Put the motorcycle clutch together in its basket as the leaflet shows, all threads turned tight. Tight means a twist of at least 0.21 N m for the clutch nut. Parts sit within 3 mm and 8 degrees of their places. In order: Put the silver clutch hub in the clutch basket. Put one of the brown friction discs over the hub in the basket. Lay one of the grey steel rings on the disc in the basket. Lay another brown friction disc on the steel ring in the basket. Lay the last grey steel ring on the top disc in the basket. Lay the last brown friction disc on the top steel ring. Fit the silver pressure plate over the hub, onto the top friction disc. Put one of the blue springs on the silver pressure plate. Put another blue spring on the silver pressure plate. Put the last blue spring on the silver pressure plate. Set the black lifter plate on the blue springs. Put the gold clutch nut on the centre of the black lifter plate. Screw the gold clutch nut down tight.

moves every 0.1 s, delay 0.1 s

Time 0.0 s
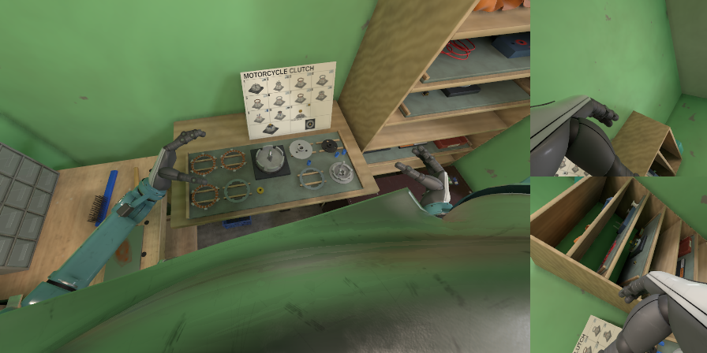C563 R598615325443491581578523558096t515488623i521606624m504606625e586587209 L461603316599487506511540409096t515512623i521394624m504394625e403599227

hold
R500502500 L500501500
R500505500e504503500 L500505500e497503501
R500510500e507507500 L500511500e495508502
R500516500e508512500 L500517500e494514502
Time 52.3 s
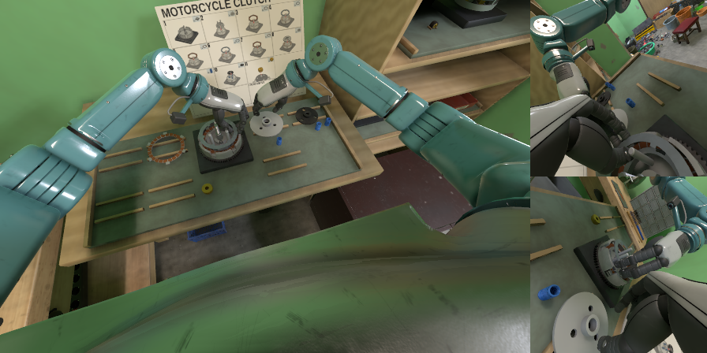C563 R501613365485594531405495469025t515519624i515575625m506543574e581575312 L478612348504600501404504471008t515465624i524442625m506441625e418567281

hold
L500502500
L500504499t502483494i498509497m500507497
Lt501494498i499503499m500503499
Lt500501500i500499500m500499500
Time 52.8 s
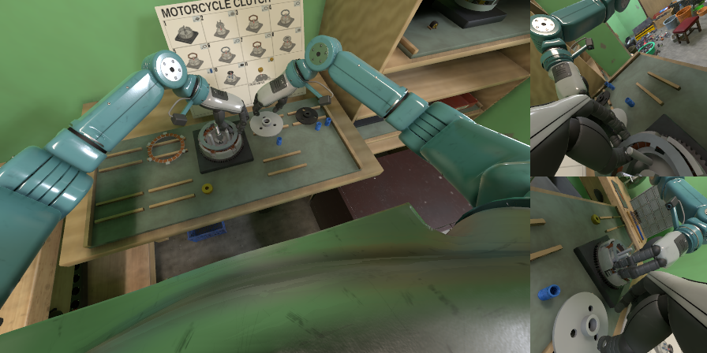C563 R501613365485594531405495469025t515519624i515575625m506543574e581575312 L478613347504600501404504471008t515465624i524442625m506441625e418567281

L500500500t500501500i500499500m500499500
Lt500501500i500498500m500498500
Lt500503500i500497500m500497500
Lt500504500i500497500m500497500
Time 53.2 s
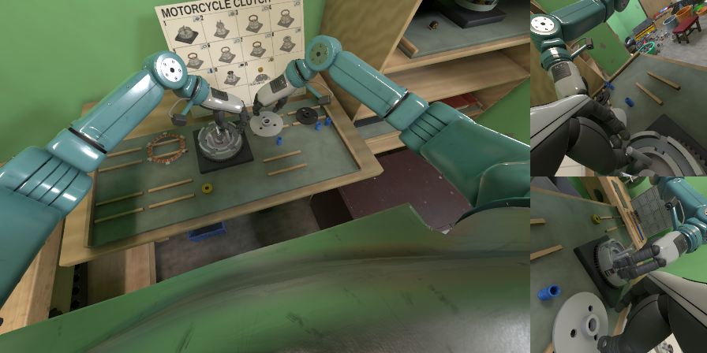C563 R501613365485594531405495469025t515519624i515575625m506543574e581575312 L478613347504600501404504471011t515466624i524440625m506440625e418567281

Li500497500
L500498500m500498500
L500489500
L500478500
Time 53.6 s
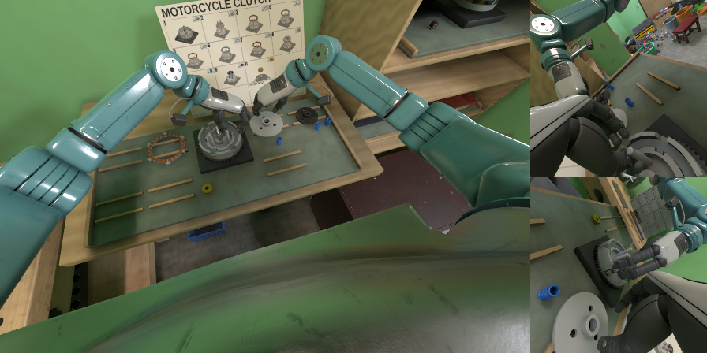C563 R501613365485594531405495469025t515519624i515575625m506543574e581575312 L478612347504600501404504471018t515470624i524437625m506437625e418567281

L499468500t501497500i500502500m500501500
L496466500t501499500i500501500e492483504
L486475499503500500500t501496500i500502500e484488498
L474488497506499501500t500501500i500499500
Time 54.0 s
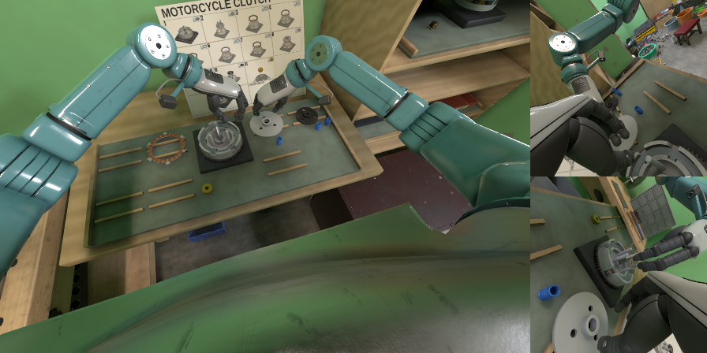C563 R501613365485594531405494469025t515519624i515575625m506543574e581575312 L477600347504600501404504471016t515468624i524438625m506437625e416562282

L460498496510499502500
L451505496512500502500i500499500
L448515496512500501500
L450524496511500501500
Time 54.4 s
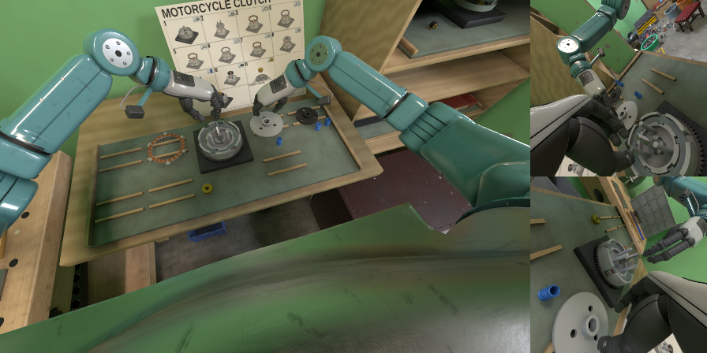C563 R501614365485594531405494469025t515519624i515575625m506543574e581576312 L462599347501599514405506471016t515469624i524437625m506438625e403563275

L455531495510500502500
L459534496510499502500
L467531497508499502500
L475523498506500501500
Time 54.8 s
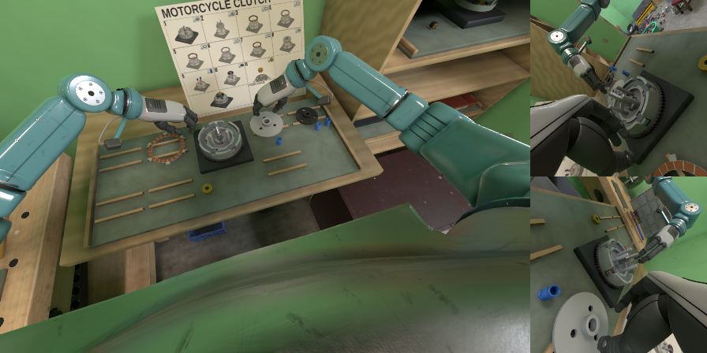C563 R501614365485594531405494469025t515519624i515575625m506543574e581576312 L441612345499595531405508471017t515469624i524437625m506438625e393570261

L487512499
hold
L500500500
hold
hold
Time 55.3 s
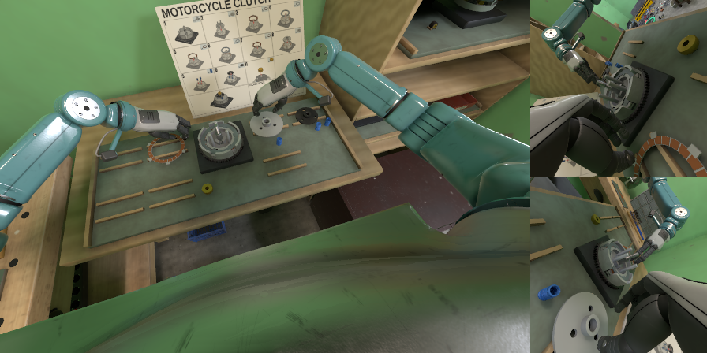C563 R501614365485594531405495469025t515519624i515575625m506543574e581576312 L436617345499594534405509472017t515469624i524437625m506438625e391573257

L500504501494500498500
L500508502488500496500
L499510503485501495500
L499510503485501495500
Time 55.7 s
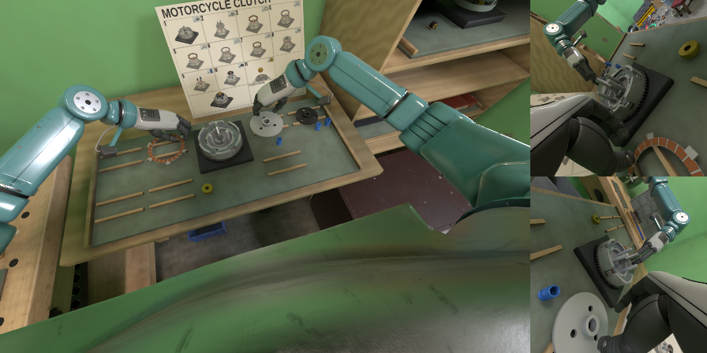C563 R501614365485594531405495469025t515519624i515575625m506543574e581576312 L436619345502597524405509471017t515469624i524437625m506438625e393572260

L499510503486501495500
L500510502487501495500
L500511501492500497500
L500512500
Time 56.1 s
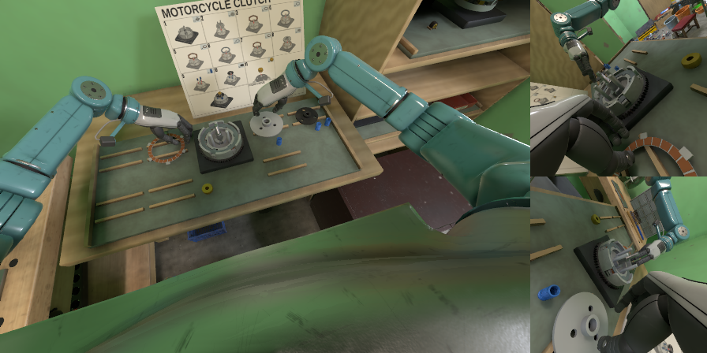C563 R501614365485594531405495469025t515519624i515575625m506543574e581576312 L436624345510599504405511470017t515469624i524437625m506438625e401571269

L500508499
L500503500
hold
Lt500500501
hold
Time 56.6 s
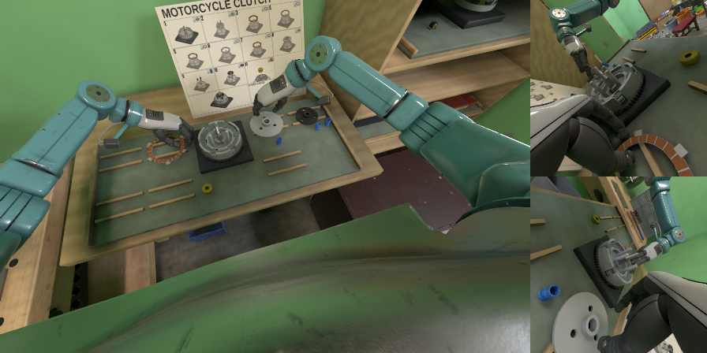C563 R501614365485594531405495469025t515519624i515575625m506543574e581576312 L436626345510599504405510470017t515469624i524437625m506438625e403571270

Lt500497500i500504500m500504500
Lt500495500
Li500505500
Lt500496500i500505500m500504500
Lt500496500i500505500m500504500
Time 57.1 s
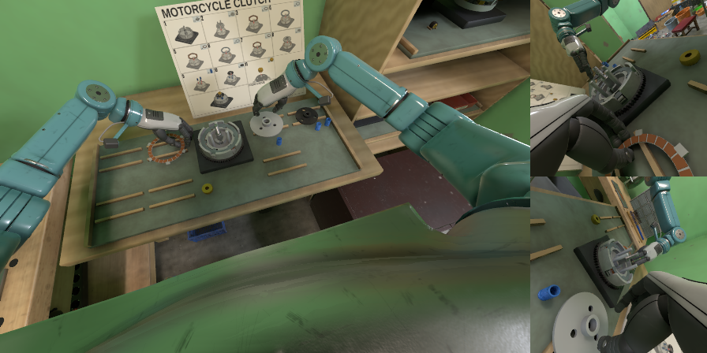C563 R501614365485594531405495469025t515519624i515575625m506543574e581576312 L436626345510599504405510470009t516465624i524441625m506441625e403571270

Lt499500500
Lt500496498i499502499m500500499
Lt501488496i499504498m500503498
Lt502482493i498507497m500506497
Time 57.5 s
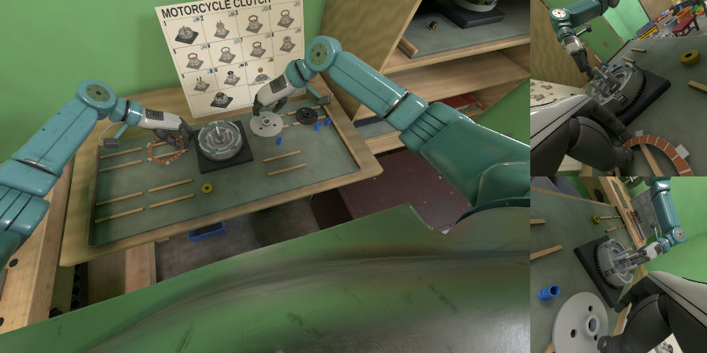C563 R501614365485594531405495469025t515519624i515575625m506543574e581576312 L436626345510599504405510470007t515465625i524444626m506443625e403571270

Lt502482494i498508497m500507497
L500498500i498509497
L500492500m499508496
L500487500e493493501
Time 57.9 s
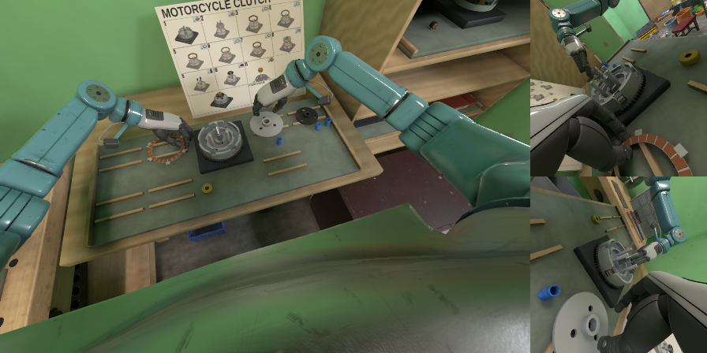C563 R501614365485594531405495469025t515519624i515575625m506543574e581576312 L436626345510599504405510470004t516462624i524443625m507443625e403571270

L500485500
L499488500
L500493500499500500500
hold
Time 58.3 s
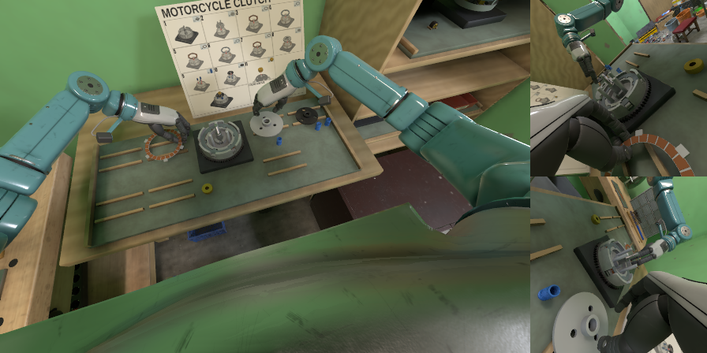C563 R501613365485594531405495469025t515519624i515575625m506543574e581575312 L436620345510599504405510470004t516463624i524444626m506443624e400569269

hold
hold
R500502500493500497500 L510493502500497500500
R499505502486500494500 L521484504500493500500
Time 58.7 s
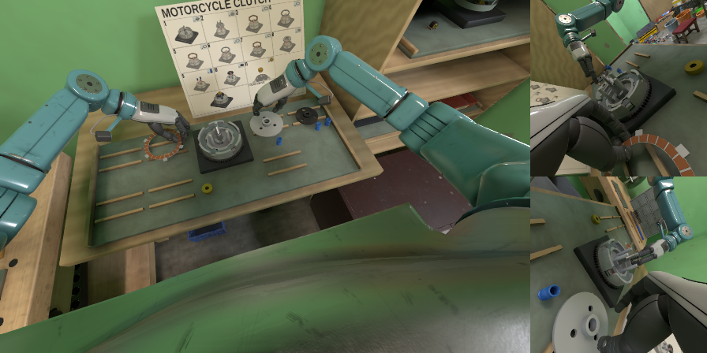C563 R501614365485594530405495469025t515519624i515575625m506543574e581575312 L436620345510599503405510469004t516463624i524444626m506443624e400568270

R498506503482500492500 L531475506499488500500
R498506503482500492500 L537470507499485500500
R499506503482500492500 L542467508499484500500
R500506503483500492500 L544468509499484500500
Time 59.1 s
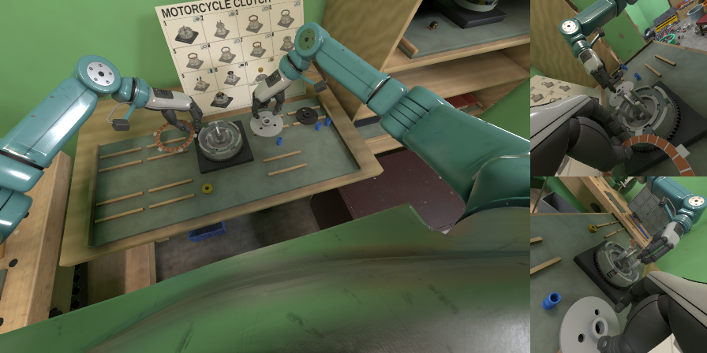C563 R501616366496600505405497470025t515519624i515575625m506543574e570572318 L450609348509600504412509453004t516463624i524444626m506444624e400567270

R499507502485500493500 L546473509499483499500
R499510502489500495500 L546480509498483499500
R500513501494500497500 L541490508499485500500e518493515
R501514500 L532500506499487500500
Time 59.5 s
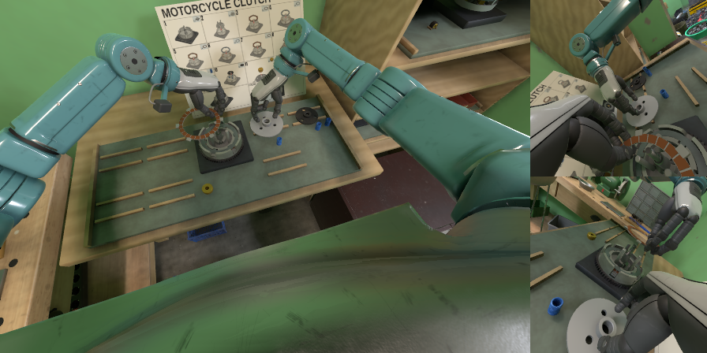C563 R501620366504599486405499470025t515519624i515575625m506543574e556565322 L468599352508600503426508434004t516463624i524444626m506444624e405563276

R501510500 L519515503
L508526501500497499500
L500530500t501484494i498509496m500507497
R499500500 L499527500500500500500
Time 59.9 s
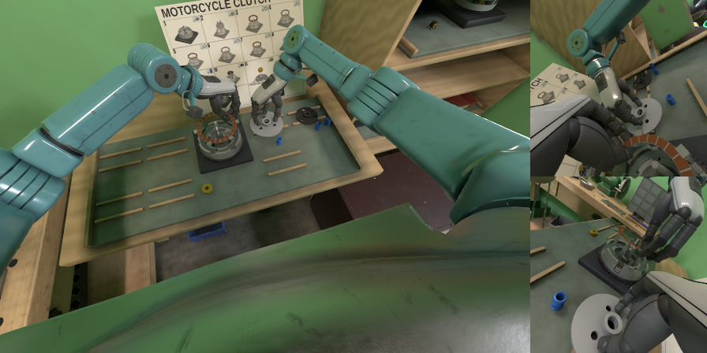C563 R501623365505599485405500470025t515519624i515575625m506543574e553565322 L475606353508600504432508427004t516463624i524444626m506444624e410565278

L500516500
hold
L500500500
hold
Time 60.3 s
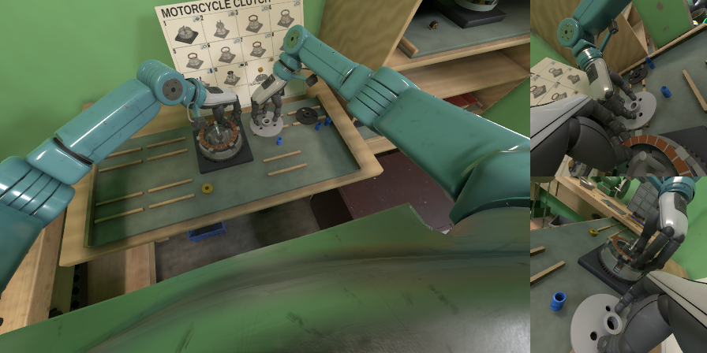C563 R501623365505599485405500470025t515519624i515575625m506543574e553565322 L475612353508600504432508427004t515463624i523444625m506443624e411568277

hold
L500502500500498503500
L500504500501496505500
hold
hold
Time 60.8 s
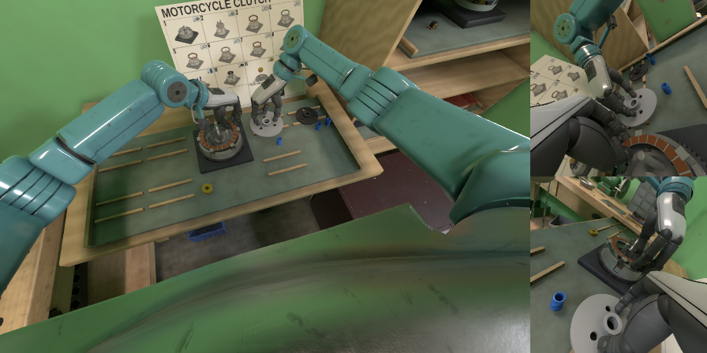C563 R501623365505599485405500470025t515519624i515575625m506543574e553565322 L475612353504600504434506425004t515463624i523444625m506443624e412568277

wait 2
Lt502485495i499508498m499506498
Rt500503500i500498500 L500501500t501490496i499505498m499504498
Rt500505500i500496500 Lt500497499i500502499m500502499
Rt500505500 Lt500501500i499500500m501500500
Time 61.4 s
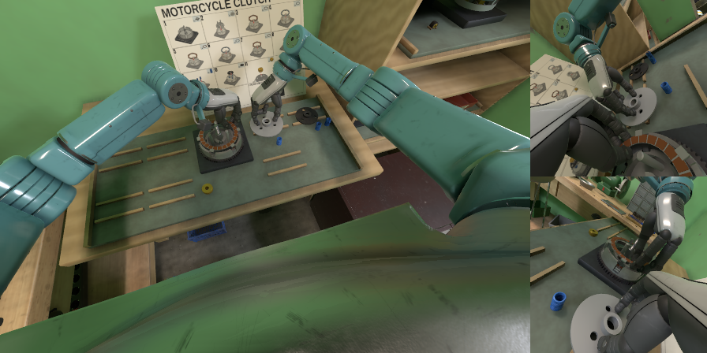C563 R501623365505599485405500470025t515519624i515575625m506543574e553565322 L475613353503600505434506425004t515463624i524444625m506443625e412568277

Rt500504500i500496500 Lt500501500i500499500m501499500
Rt500504500i500496500 Lt500501500i500498500m500498500
Ri500496500 Lt500501500i500497500m500497500
Rt500504500i500496500 Lt500502500i500497500m500497500
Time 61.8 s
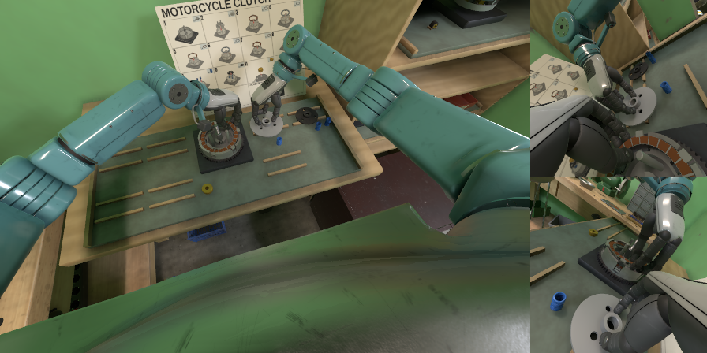C563 R501623365505599485405500470018t515524624i516571625m506543574e553565322 L475613353503600505434506425008t515466624i524443625m507442625e412568277

Rt500498500i500496500 Li500497500
Rt500502500i500498500 Lt500502500m500498500
Rt500506499i500495499m500500498 Li500498500
Rt500508498i500495498m500500497 L500498500
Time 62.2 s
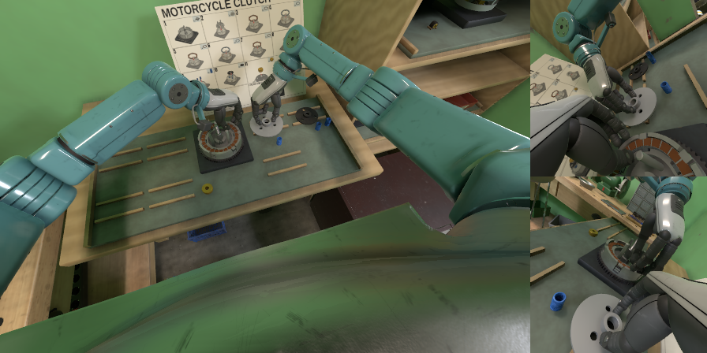C563 R501623365505599485405500470016t515525625i516568626m506543574e553565322 L475613353503600505434506425014t515468624i524439625m507439625e412568277

Rt500509498i500493498m500500497 L500489500
Rm500500497 L500477500t500503500i500497500m500497500
R500498500i501493499m500500497 L500467500t500509500i500492500m500491500
R500496500m500500497 L499463498500499500500t500512500i500489500m500488500
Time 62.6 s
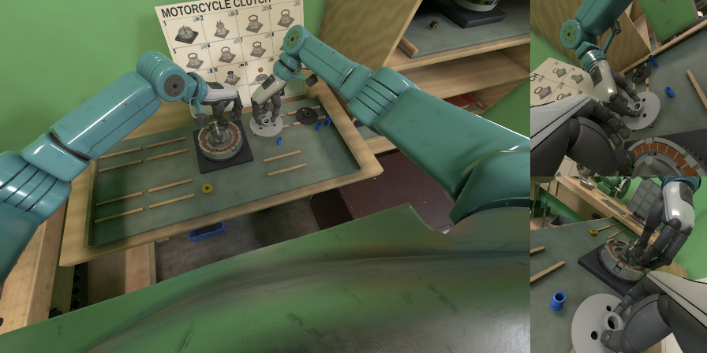C563 R501623365505599485405500470014t515527624i515567625m506543570e553565322 L475607353503600505434506425018t515469624i524437625m507437625e411566278

R500493500m500500497 L497472489501495499500
R500491500 L494486480502490498500e479499488
R500488500m500500497 L490499472503486498500
R500486500 L489507468503484497500
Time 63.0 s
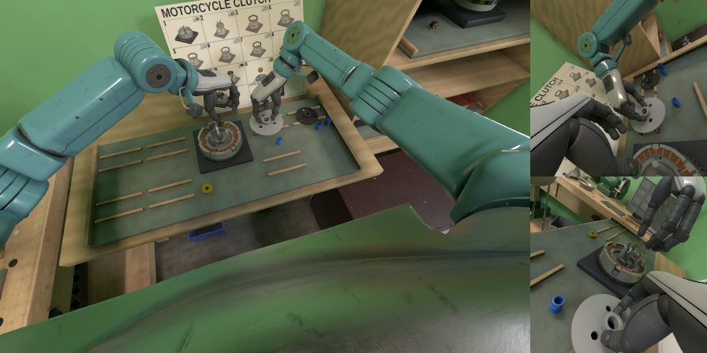C563 R501621365505599485405500470014t515527624i515567625m506543567e554565322 L474597349504600507440508420038t515480624i524427625m507426625e406563277

R500490500 L490512466504483496500
Rm500501498 L490515467504482496500
R500499500 L489517466504482496500
L489518466504482496500
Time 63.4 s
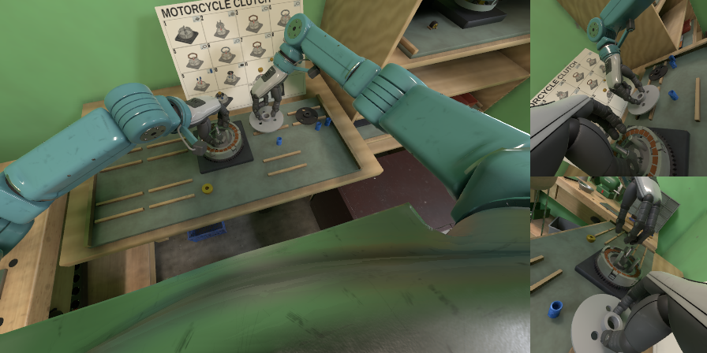C563 R501617365505599485405500470014t515527624i515567625m506544565e555564322 L469601336506599514462515409039t515480624i524426625m507426625e398571265

L489518465504483497500
L489519465504483497500
L489519465504482497500
L490518466504482496500
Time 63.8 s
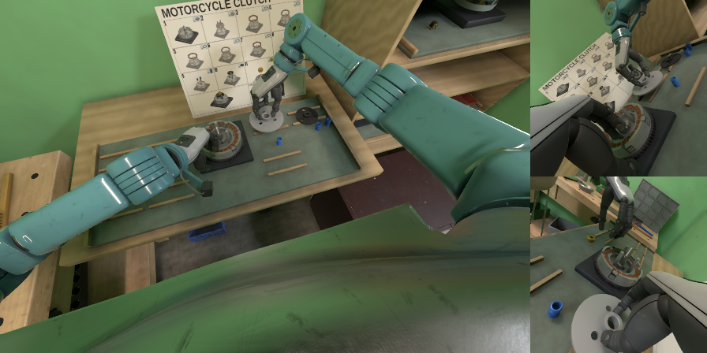C563 R501617365505599485405500470014t515527624i515567625m506544564e555564322 L464610319507597523490523403039t515480624i524426625m507426625e395582252

L491516469504484497500e501517470
L492514474503486498500e500513475
L495508485502492499500
L498503494
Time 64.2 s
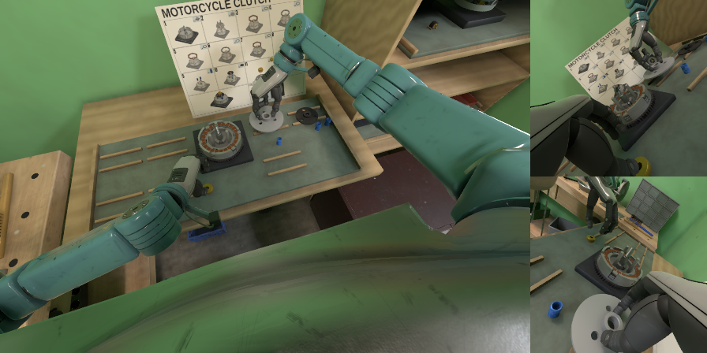C563 R501617366505599485405500470014t515527624i515567625m506544564e555564323 L461615308506596529511528405039t515480624i524426625m507426625e395589239

hold
L500501500499500500500
hold
hold
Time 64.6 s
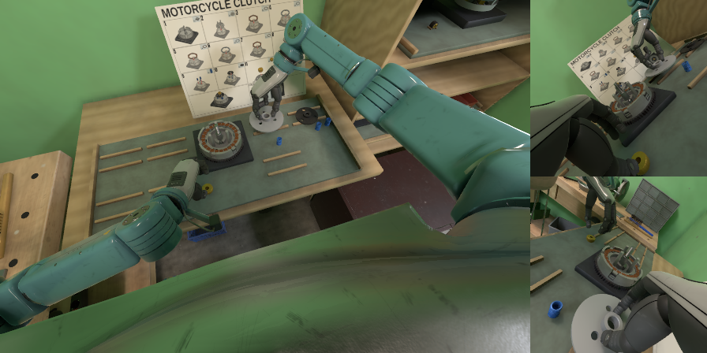C563 R501617365505599485405500470014t515527624i515567625m506544564e555564322 L460616307506595529513528405039t515480624i524426625m507426625e395590237

L503496507498507502500
L506492513496514504500
L508489515495518505500
L508489515495518504500
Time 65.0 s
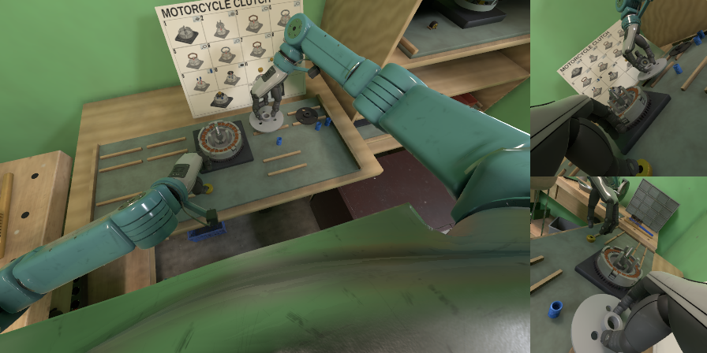C563 R501617365505599485405500470014t515527624i515567625m506544564e555564323 L462615309506596526503526403039t515480624i524426625m507426625e394588241

L508489515495518504500
L508489515495518504500
L508489515494518505500
L508489515494517505500
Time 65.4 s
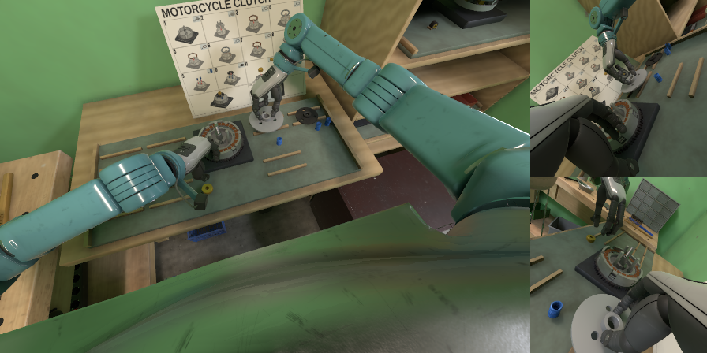C563 R501617365505599485405500470014t515527624i515567625m506544564e555564322 L465610316504599516473517405039t515480624i524426625m507426625e392580250

L508489514495517504500e500477524
L508489514495518504500e501477523
L507490515495518504500
L508490515494518504500
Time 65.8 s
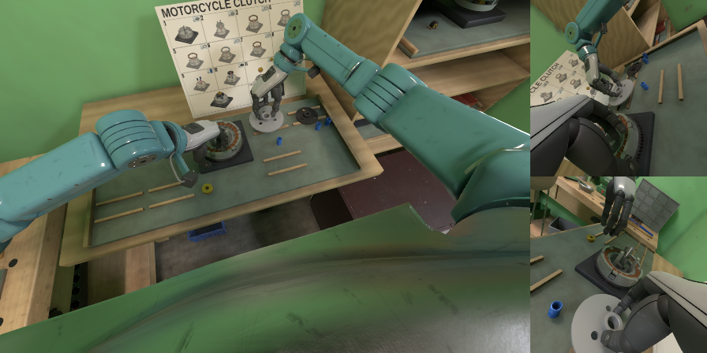C563 R501617365505599485405500470014t515527624i515567625m506544564e555564322 L468605322500600508449507414039t515480624i524426625m507426625e393571260

L508490514494518505500
L508489514495518505500
L508490514495517504500
L508491514495517504500
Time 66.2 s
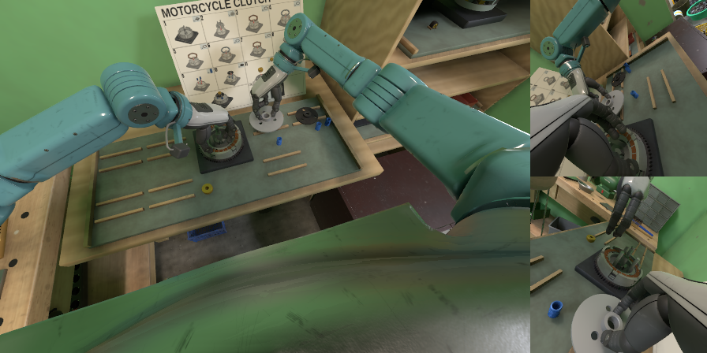C563 R501617365505599485405500470014t515527624i515567625m506544564e555564322 L471602327495600501431497428039t515480624i524426625m507426625e397563270

L508492514495518505500
L509493514495518505500
L509494514495518505500
L509495514495518505500
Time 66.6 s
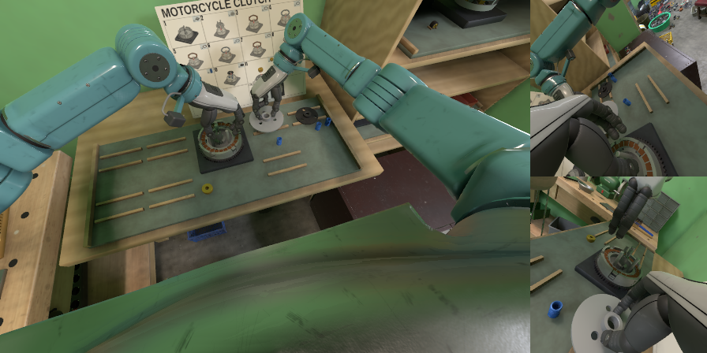C563 R501617365505599485405500470014t515527624i515567625m506544564e555564322 L475598333487599495414486451039t515480624i524426625m507426625e405557278

L508496515495518505500
L509497515495517504500
L509498515495517504500
L509499514495518505500
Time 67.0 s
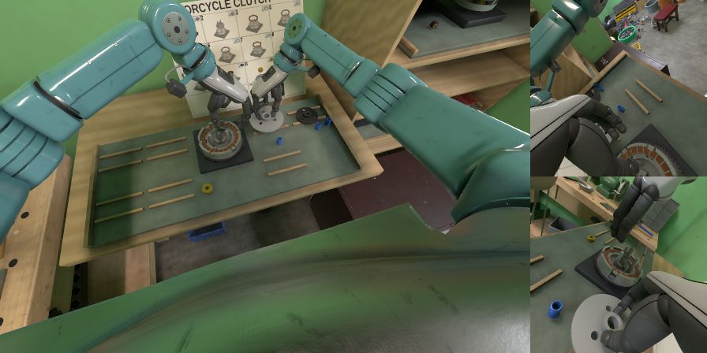C563 R501617365505599485405500470014t515527624i515567625m506544564e555564322 L478596339479597491406478476039t515480624i524426625m507426625e417552286

L509500514495518505500e545480513
L508502513495517505500e549478511
L506507511497513504500e545484506
L504513508498509503500e538493501
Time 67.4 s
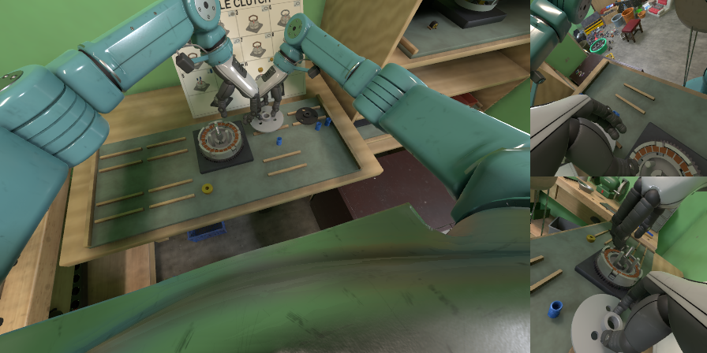C563 R501617365505599485405500470014t515527624i515567625m506544564e555564322 L481597345470595490404471502039t515480624i524426625m507426625e436545292

L501520504e524502499
L499525502
L499528501
Rt502507499i501492498 L500528500
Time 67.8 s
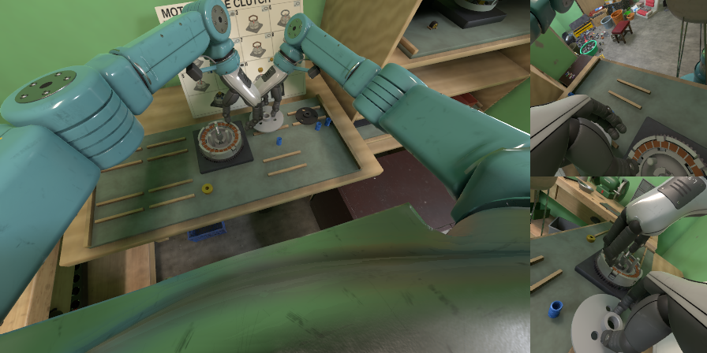C563 R501617366505599485405500470014t515527624i515567625m506544564e555564322 L482605346468594490405469508039t515480624i524426625m507426625e448545292

L501526500
L500523500
L500515500e522503496
Le513500498
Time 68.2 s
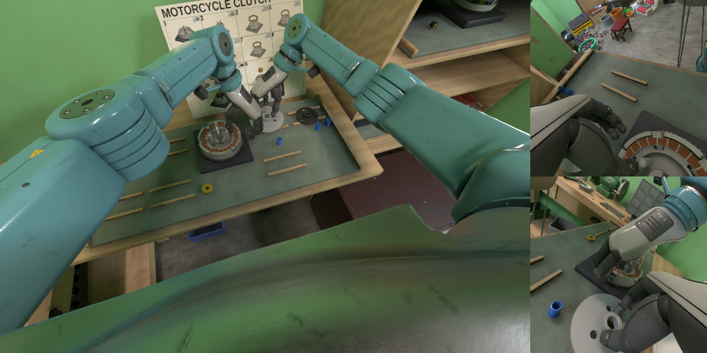C563 R501617365505599485405500470014t516526625i515567625m506544564e555564322 L482616346468594490405469508039t515480624i524426625m507426625e455549290

hold
hold
Rt500508498
L500501500
L500503499
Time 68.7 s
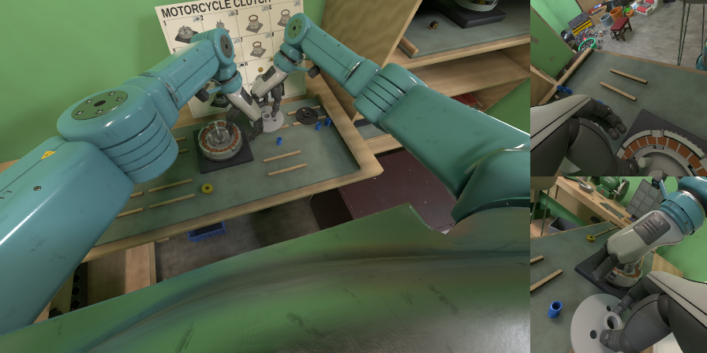C563 R501617365505599485405500470014t516526625i515567625m506544564e555564322 L482616346468594490405469508039t515480624i524426625m507426625e458549290

L500504499
L501503499
hold
Rt499507498 L502500500
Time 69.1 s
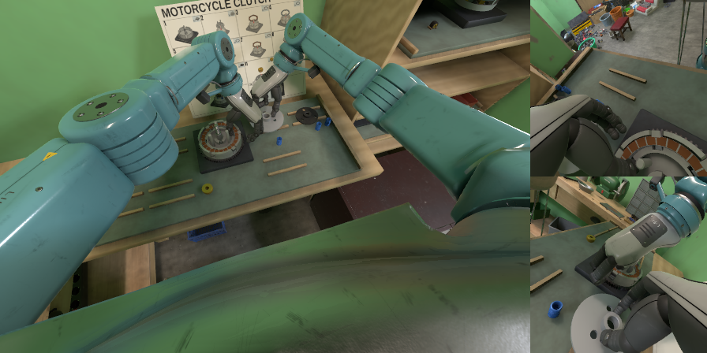C563 R501617365505599485405500470014t516527624i515567625m506544564e555564322 L482617346468594490405469508039t515480624i524426625m507426625e458550290

L502500500
hold
L501497500t501499500
L501492501
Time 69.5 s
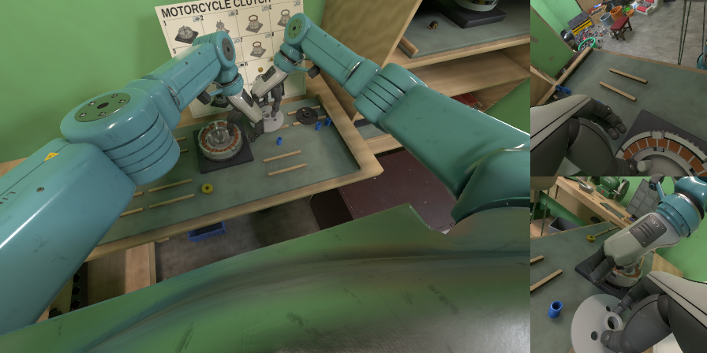C563 R501617365505599485405500470014t515526624i515567625m506544564e555564322 L483617346468594490405469508040t515481624i524426625m507426625e459550289

L500488501e490495504
L500487501e483496504
L499490500e485497503
Le493499501
